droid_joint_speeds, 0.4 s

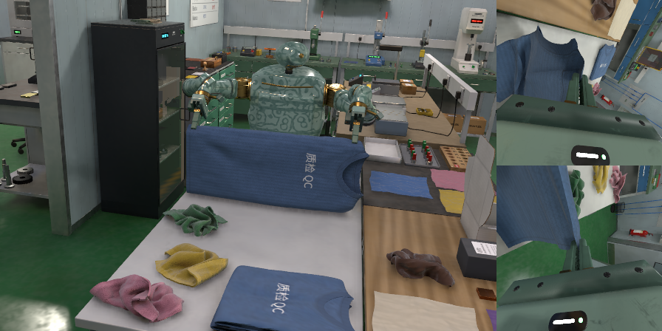R joints 108 43 -81 75 -138 78 -75, 740 -312 1086, 72 -3 -70, 70 -3 72, 4. L joints 92 29 -42 61 74 -92 -48, 771 305 1095, 71 -5 -70, 70 -3 71, 4. Torso joints 251. Base. Camera 2539 157 1599, -93 -13 -34, -15 99 5

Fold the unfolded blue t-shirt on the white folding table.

[0.00, 0.00, 0.00, 0.00, 0.00, 0.00, 0.00, 1.00, 0.00, 0.00, 0.00, 0.00, 0.00, 0.00, 0.00, 0.99, 0.000, 0.000, 0.000, 0.000]
